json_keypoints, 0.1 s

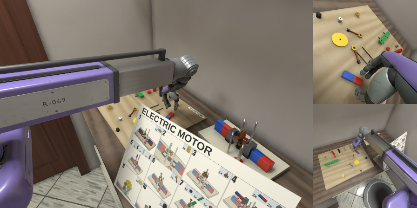R 687 150 87, 8 -18 -98, -20 96 -19, 30, tips 15 25 122, 24 70 123, 6 70 123, -9 32 79, -18 32 70. Base. Camera 282 -422 584, 41 72 -57, 86 -51 -3
{"arm": {"points": [677.5, 172.1, 204.8, 692.2, 126.3, 92.0, 682.1, 174.6, 82.3], "thumb": [15.3, 24.9, 122.0], "index": [23.6, 70.0, 122.8], "middle": [6.2, 70.1, 122.5], "ring": [-9.0, 31.6, 78.6], "little": [-18.1, 31.9, 70.2]}, "base": [0.0, 0.0, 0.000]}

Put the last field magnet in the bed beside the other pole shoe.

{"arm": {"points": [670.4, 185.5, 183.0, 687.3, 141.4, 69.8, 669.8, 187.5, 60.4], "thumb": [15.4, 24.9, 122.1], "index": [23.6, 69.9, 122.8], "middle": [6.2, 70.2, 122.5], "ring": [-9.1, 31.4, 77.7], "little": [-17.7, 32.6, 70.2]}, "base": [0.0, -0.1, 0.000]}
